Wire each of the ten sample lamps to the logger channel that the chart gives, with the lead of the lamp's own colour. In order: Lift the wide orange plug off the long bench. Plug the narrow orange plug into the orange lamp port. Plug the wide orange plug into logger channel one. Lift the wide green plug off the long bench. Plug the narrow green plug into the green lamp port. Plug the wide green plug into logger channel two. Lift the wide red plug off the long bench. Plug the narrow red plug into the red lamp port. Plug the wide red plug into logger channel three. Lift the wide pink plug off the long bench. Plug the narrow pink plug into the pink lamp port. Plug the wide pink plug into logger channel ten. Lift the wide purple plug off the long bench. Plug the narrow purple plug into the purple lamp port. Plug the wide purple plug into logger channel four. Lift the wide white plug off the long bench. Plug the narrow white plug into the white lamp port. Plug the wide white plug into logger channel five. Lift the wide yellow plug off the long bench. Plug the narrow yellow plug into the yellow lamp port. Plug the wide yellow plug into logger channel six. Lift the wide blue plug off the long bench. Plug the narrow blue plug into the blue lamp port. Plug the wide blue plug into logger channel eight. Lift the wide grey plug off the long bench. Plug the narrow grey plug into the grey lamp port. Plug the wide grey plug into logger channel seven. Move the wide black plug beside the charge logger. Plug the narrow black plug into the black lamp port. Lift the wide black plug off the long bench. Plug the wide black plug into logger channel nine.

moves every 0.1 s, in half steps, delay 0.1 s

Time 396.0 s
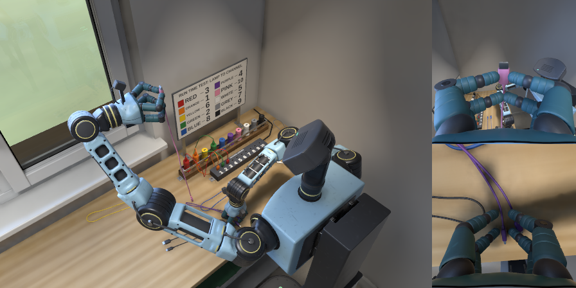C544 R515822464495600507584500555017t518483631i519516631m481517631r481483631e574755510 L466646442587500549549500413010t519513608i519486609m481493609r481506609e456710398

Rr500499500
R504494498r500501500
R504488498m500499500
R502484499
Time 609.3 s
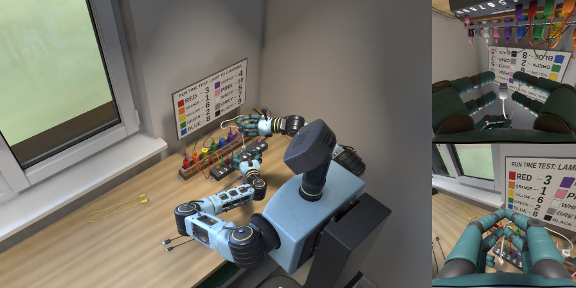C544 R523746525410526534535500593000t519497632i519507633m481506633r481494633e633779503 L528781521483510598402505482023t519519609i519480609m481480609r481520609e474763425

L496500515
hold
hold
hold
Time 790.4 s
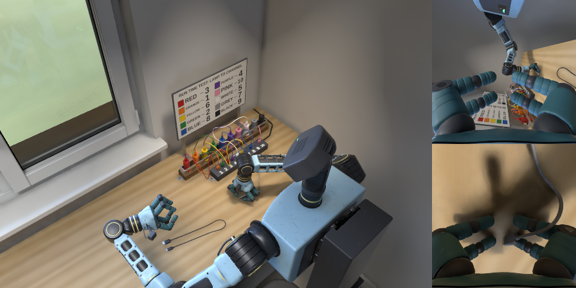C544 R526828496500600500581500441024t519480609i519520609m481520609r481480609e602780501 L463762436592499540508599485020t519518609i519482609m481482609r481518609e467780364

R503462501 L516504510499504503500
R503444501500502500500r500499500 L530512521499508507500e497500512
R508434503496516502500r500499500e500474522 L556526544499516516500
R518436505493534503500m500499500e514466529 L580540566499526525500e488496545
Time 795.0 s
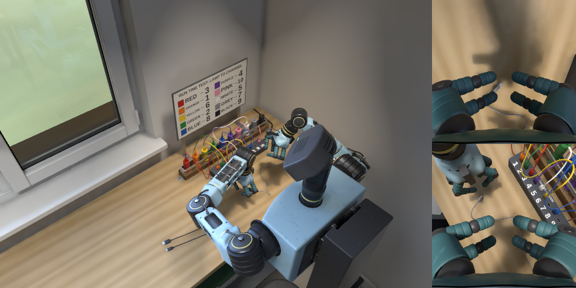C544 R554787522451587492484500599024t519480609i519520609m481520609r481480609e639779495 L527816496500600500448500586020t519518609i519482609m481482609r481518609e486761431

L523506511502618499500
L519504508502596499500
L516502506502572499500
L510500502502542499500
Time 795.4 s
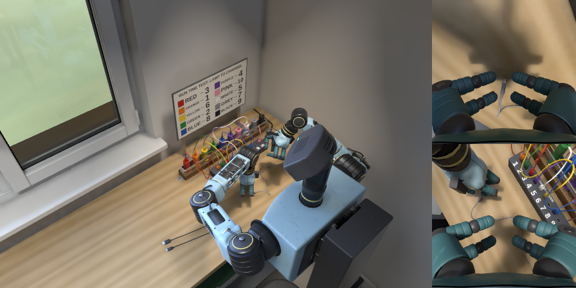C544 R554787522451587492484500599024t519480609i519520609m481520609r481480609e639778495 L530817498500600500509500600020t519518609i519482609m481482609r481518609e488758434

L504500500
L502500499500508500500
L499500498
hold
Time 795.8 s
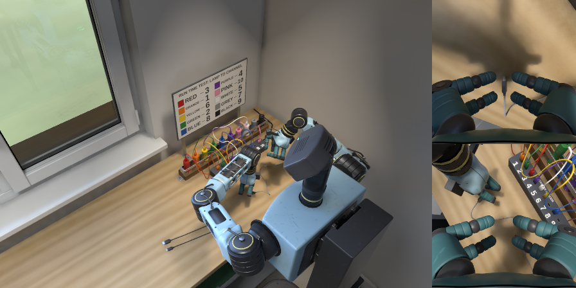C544 R554787522451587492484500599024t519480609i519520609m481520609r481480609e639778495 L532818498500600500527500596020t519518609i519482609m481482609r481518609e489757434

hold
L501502497
L501506497
L501512497
L499518498
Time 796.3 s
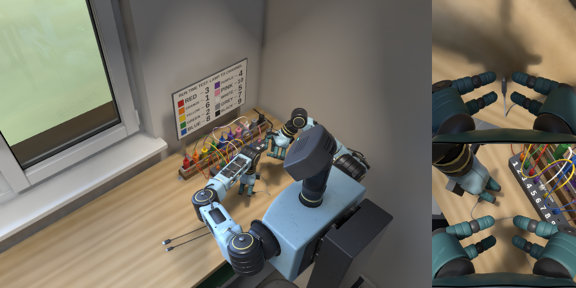C544 R554787522451587492484500599024t519480609i519520609m481520609r481480609e639778495 L532818498500600500528500596020t519518609i519482609m481482609r481518609e489757434

L499524498
L499528498
L499528498
L499526498
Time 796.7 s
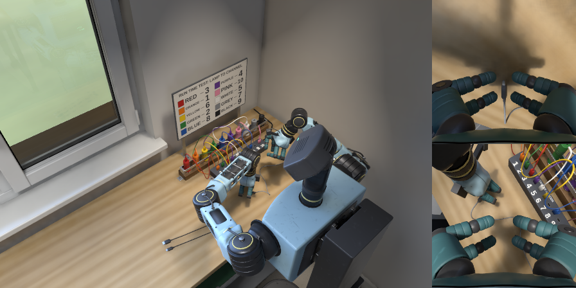C544 R554787522451587492484500599024t519480609i519520609m481520609r481480609e639778495 L532822499500600500528500596020t519518609i519482609m481482609r481518609e490759434

L499520498
L499516498
hold
hold
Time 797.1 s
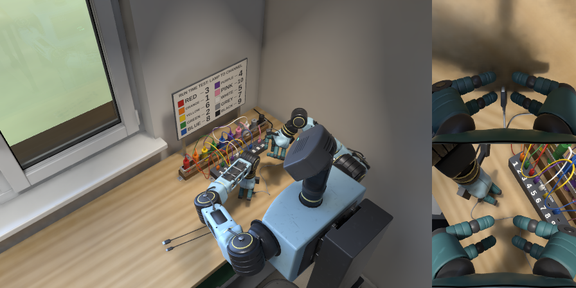C544 R554787522451587492484500599024t519480609i519520609m481520609r481480609e639778495 L531825499500600500528500596020t519518609i519482609m481482609r481518609e491760434

hold
Lt500495500i500505500m500505500r500495500
hold
Lt500495500m500505500r500495500
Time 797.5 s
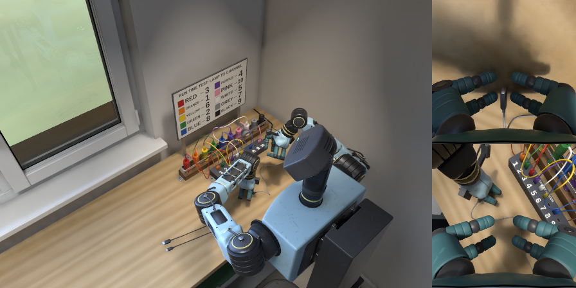C544 R554787522451587492484500599024t519480609i519520609m481520609r481480609e639778495 L531826499500600500528500596016t519516609i519484609m481484609r481516609e491760434

Lt500495500i500505500m500505500r500495500
Lt500495500i500505500m500505500r500495500
Lt500495500i500505500m500505500r500495500
Lt500495500i500505500m500500499r500500499
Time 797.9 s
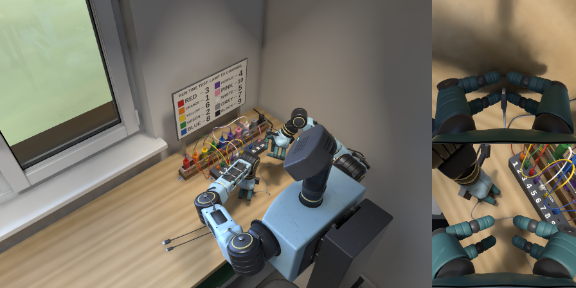C544 R554787522451587492484500599024t519480609i519520609m481520609r481480609e639778495 L531826499500600500528500596004t519510609i519489609m481489609r481511609e491760434

Lt500495499i500505500m500499499r500501499
Lt500497500i500505500m500499499
L499502498t500499499i500501499m500504499r500496499
L501504497i500501498m500504498r500495498
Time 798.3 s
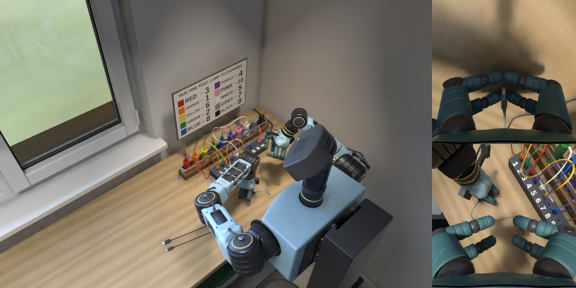C544 R554787522451587492484500599024t519480609i519520609m481520609r481480609e639778495 L531826499500600500528500596000t519506610i519493610m481488609r481512609e491760434

L501506497t500499498m500505498
L500506496i500502498
L498500496m500504499
L498492496
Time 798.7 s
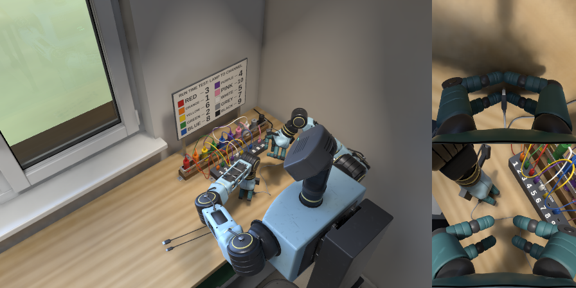C544 R554787522451587492484500599024t519480609i519520609m481520609r481480609e639778495 L532827499500600500528500596000t519506609i519493608m481490609r481511609e491761434

L496478497
L499466498
L499462498r500496498
L501468497
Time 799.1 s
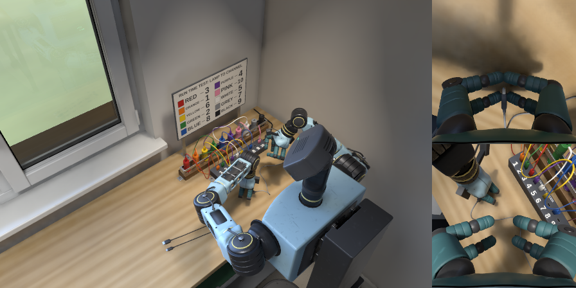C544 R554787522451587492484500599024t519480609i519520609m481520609r481480609e639778495 L531824499500600500528500596000t519506609i519493608m481490610r481511609e491760434

L501480497
L501490497
hold
hold
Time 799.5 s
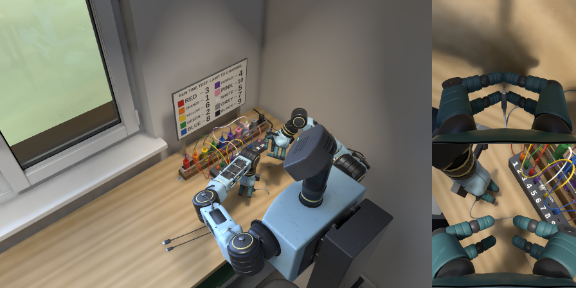C544 R554787522451587492484500599024t519480609i519520609m481520609r481480609e639778495 L531821499500600500528500596000t519506609i519493608m481490610r481511610e490758434

hold
L501504497
L501510497
L499520498
L499526498
L500528496
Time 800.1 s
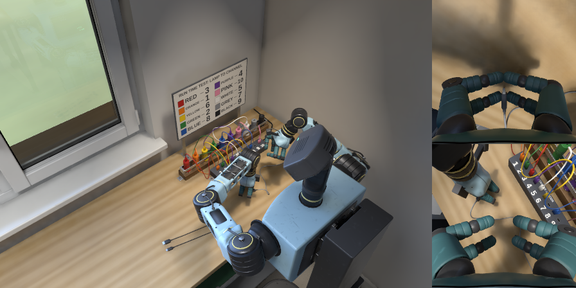C544 R554787522451587492484500599024t519480609i519520609m481520609r481480609e639778495 L531822499500600500528500596000t519506609i519493608m481490610r481511610e490759434

L502524495
L503520496
L503516496
L503510496
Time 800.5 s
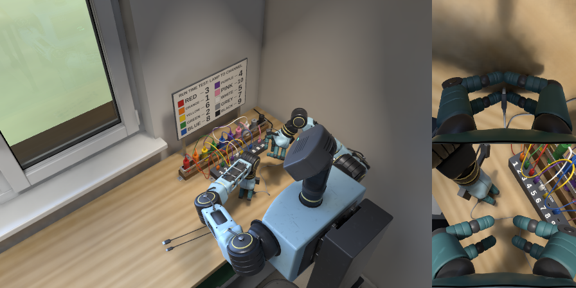C544 R554787522451587492484500599024t519480609i519520609m481520609r481480609e639778495 L532826499500600500528500596000t519506609i519493608m481490610r481511610e491761434

L503508496
hold
hold
hold
